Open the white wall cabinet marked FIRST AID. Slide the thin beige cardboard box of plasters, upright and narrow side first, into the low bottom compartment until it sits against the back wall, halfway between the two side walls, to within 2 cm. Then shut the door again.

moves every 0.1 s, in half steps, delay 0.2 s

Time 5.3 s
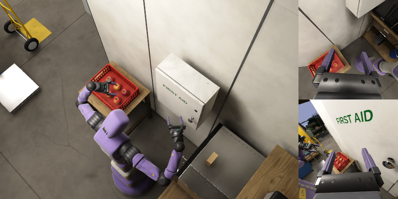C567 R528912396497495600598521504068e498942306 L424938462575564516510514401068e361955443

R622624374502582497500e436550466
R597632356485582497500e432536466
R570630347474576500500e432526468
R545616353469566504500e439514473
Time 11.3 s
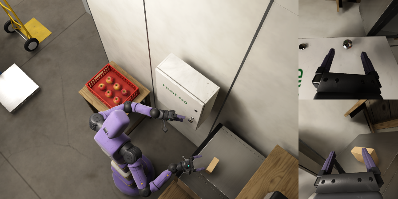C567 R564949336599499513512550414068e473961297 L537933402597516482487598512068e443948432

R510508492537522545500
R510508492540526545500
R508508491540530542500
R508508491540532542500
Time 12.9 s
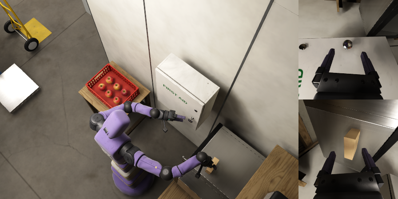C567 R575956330526596490420527553068e506917319 L537933402597516482487598512068e443948432

R491498499504510505500
hold
hold
hold
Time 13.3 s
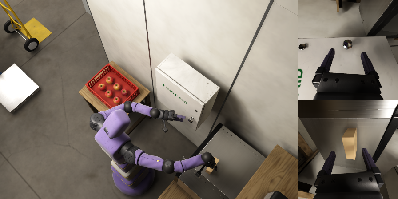C567 R575956330522597491423523559068e508916324 L537933402597516482487598513068e443948432

hold
hold
R491504499
R494512498502500501500
R494524498
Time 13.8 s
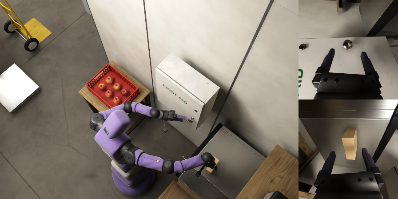C567 R575956330522597491423523559068e508916324 L537933402597516482487598513068e443948432

R496536500502500501500
R497542498501500503500
R498542496
R497536498
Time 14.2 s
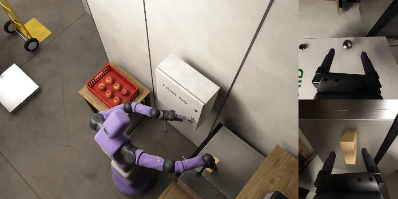C567 R576964330520598492422521560068e510919326 L537933402597516482487598513068e443948432

R494528498500498500497
R491516499
R491508499
R490502501501500498497
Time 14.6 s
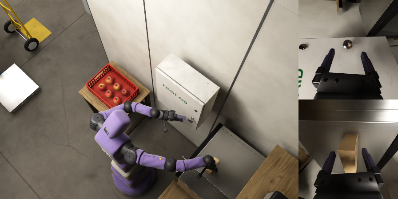C567 R578971329520598492422520559066e511922328 L537933402597516482487598513068e443948432

hold
R488496500500500500497
hold
R488498500500500500497
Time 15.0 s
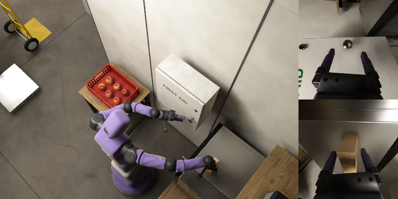C567 R578971329520598493422520559060e511922328 L537933402597516482487598513068e443948432

hold
R488498500500502500497
hold
R489496502500500500497
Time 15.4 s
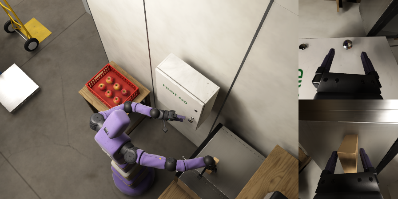C567 R578972329520598493422520559054e511922329 L537933402597516482487598513068e443948432

hold
R487498501500500500497
hold
R488498500501500498497
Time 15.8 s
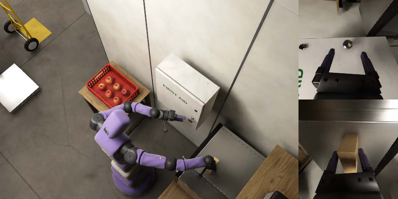C567 R578971329519598493422520559048e511923329 L537933402597516482487598513068e443948432

hold
R488496500500500500497
hold
R488498500498500499497
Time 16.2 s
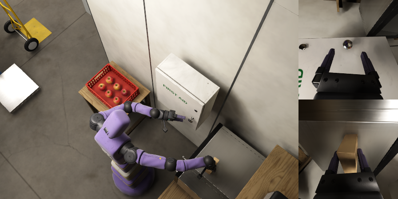C567 R578971329520598493422520559042e511922329 L537933402597516482487598513068e443948432

hold
R488498500500500500497
hold
R490498501500500500497
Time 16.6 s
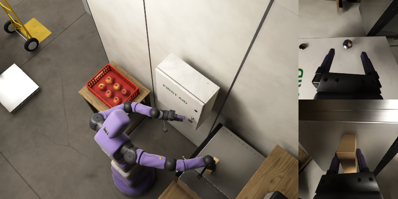C567 R578971329520598493422520559038e511922329 L537933402597515482487598512068e443948432

R490498501
R490498501501500498497
hold
hold
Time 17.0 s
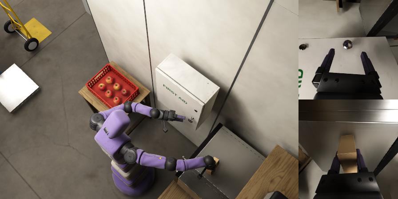C567 R578971329520598493422520559035e511922329 L537933402597516482487598513068e443948432

hold
R488490500 L502500497
R488480500 L512500496502500501500
R488464500498496499500 L527502491503500502500
R489454502496490495500 L539504487502500504500
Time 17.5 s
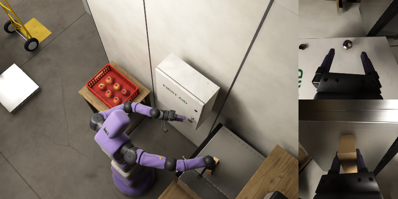C567 R578970329520598493422520559035e511922328 L538934402597516482486598513068e444947431

R488456504492480490500 L542506487502500504500
R487464506486468484500 L538506489503500502500
R488474507480456480500 L524502492e524460463
R489480510475448477500 L509500497
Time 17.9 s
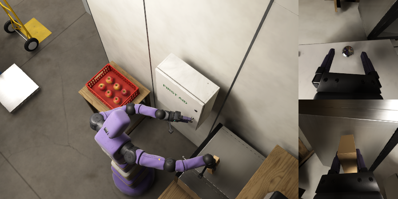C567 R578962330526596491417527549035e508918322 L548935399596519482484598515068e450940423

R490482512471444474500 L500500500
R490484515471446474500
R491484513469448475500
R492484512466450476500 L491498499502500501460
